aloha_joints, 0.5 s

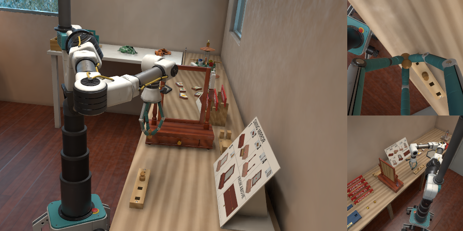R joints 117 107 -114 135 -95 96 -57, 244 -382 173, 1 -1 -100, -6 -100 1, 11, tips 0 -9 198, 11 7 200, -10 7 199. Torso joints 453. Base. Camera -259 -1526 784, 43 81 -39, 90 -43 9
[2.033, 1.866, -1.998, 2.364, -1.666, 1.673, -0.992, 0.06, 0.000, -0.009, 0.198, 0.011, 0.007, 0.200, -0.010, 0.007, 0.199, 0.453, 0.000, 0.000, 0.000]

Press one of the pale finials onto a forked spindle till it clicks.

[2.154, 1.425, -1.942, 2.410, -1.372, 1.646, -1.029, 0.22, 0.000, 0.019, 0.186, -0.026, -0.014, 0.179, 0.024, -0.014, 0.180, 0.455, 0.000, 0.000, 0.000]
